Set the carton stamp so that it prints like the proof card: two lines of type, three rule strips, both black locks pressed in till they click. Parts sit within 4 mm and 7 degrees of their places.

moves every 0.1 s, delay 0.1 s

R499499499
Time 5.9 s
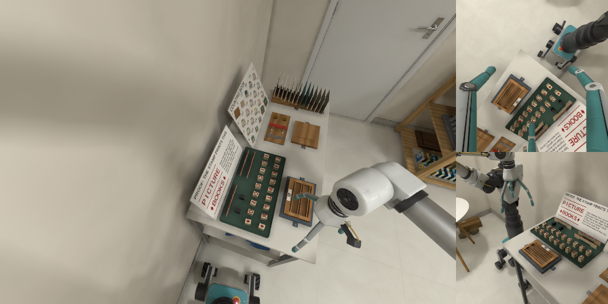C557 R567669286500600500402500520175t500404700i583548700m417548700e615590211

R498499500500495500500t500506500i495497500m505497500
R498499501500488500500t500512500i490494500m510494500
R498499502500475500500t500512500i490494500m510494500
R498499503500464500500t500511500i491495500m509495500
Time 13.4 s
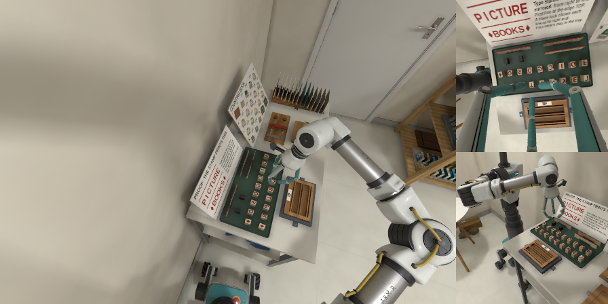C557 R547686337481598499582516556034t500477700i520511700m480512700e618633269

R500495506502492489500e483474506
R500495504501493490500e484475504
R501495503501494492500e488481502
R501496503501496493500
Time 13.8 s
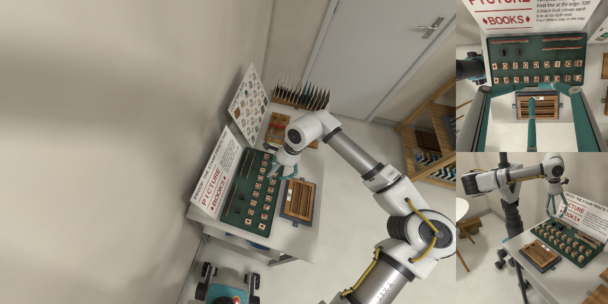C557 R549685339494600499577505564034t500477700i520511700m480512700e611623272

R501496503501497495500
R500496501
hold
R500499499500500499500
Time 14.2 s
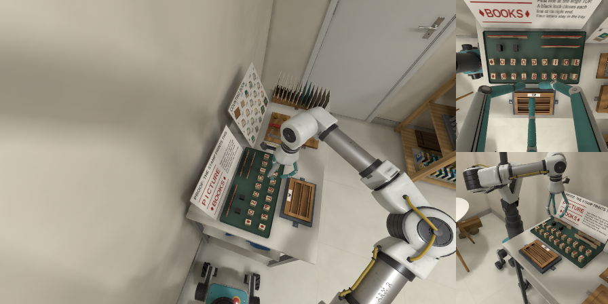C557 R550684340499600500575500566034t500477700i520511700m480512700e608619272

R499499499
hold
hold
R497504492500503500500
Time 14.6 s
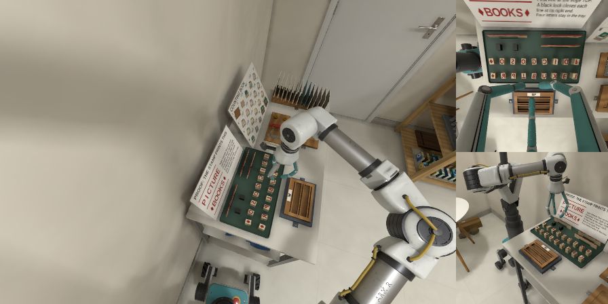C557 R550684339500600500575500566034t500477700i520511700m480512700e608619272

R494511485501506500500
R491521473501511500500e513504489
R488528465502514500500e514504487
R486533459501517499500
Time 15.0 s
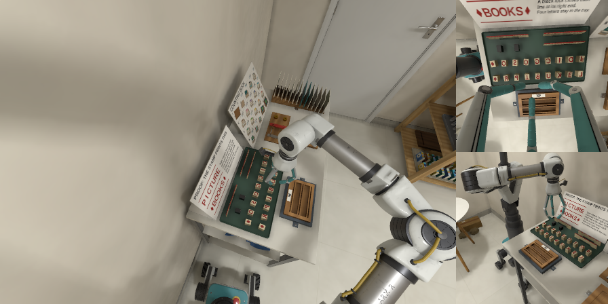C557 R548689334500600501580499560034t500477700i520511700m480512700e610619271

R485535456502518499500
R485536454501519500500
R485537454502519500500
R485537454502520500500e510507493
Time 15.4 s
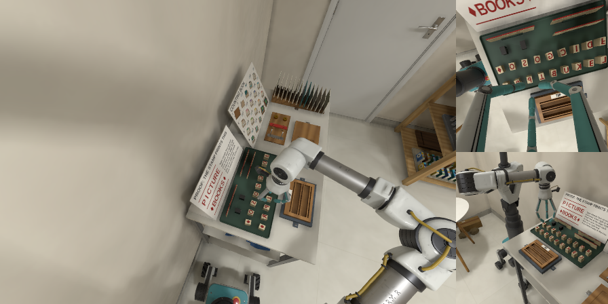C557 R543701319501600503591497541034t500477700i520511700m480512700e614621267

R485537455502519500500e506503495
R485536457501518501500
R487534460501516501500
R490530472501512500500
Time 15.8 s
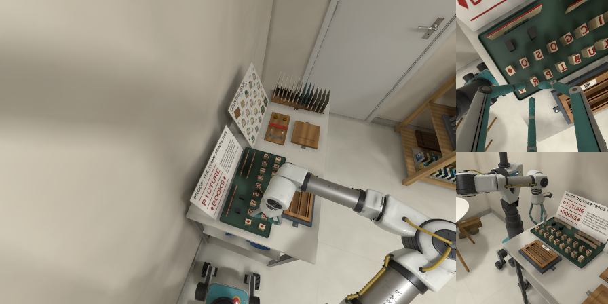C557 R539715304502600505598497520034t500477700i520511700m480511700e616622266

R494524484501507500500
R497515493500503500500
hold
hold
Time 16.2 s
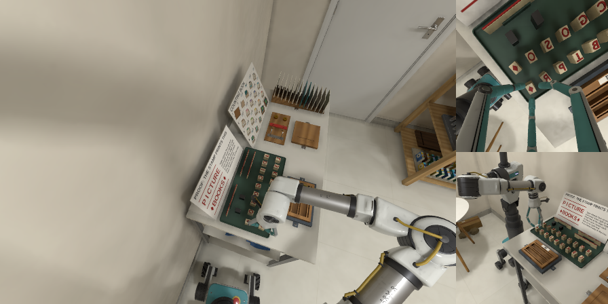C557 R537723298503600506599497511034t500477700i520511700m480512700e616624268

R499499500
hold
hold
hold
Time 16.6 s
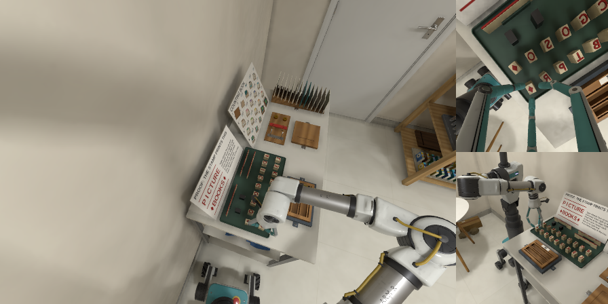C557 R537723299502600505599497511034t500477700i520511700m480512700e616625268

R499504499500501500500
R500510499
R500512499
R499510499
R498505499
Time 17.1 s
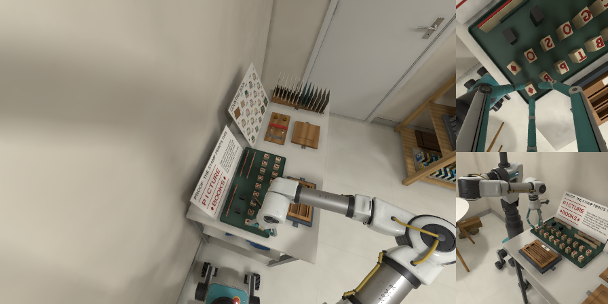C557 R538726298502600505599497510034t500477700i520511700m480512700e616626269

R498502499
hold
hold
hold
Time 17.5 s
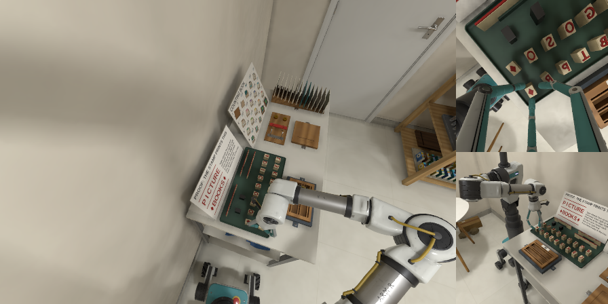C557 R537727298502600505599497510034t500477700i520511700m480512700e616627269

Rt500506500i494497500m505497500
Rt500511500i490494500m510494500
Rt500504499i495497498m505497498
Rt500502498i498499498m505495497
hold
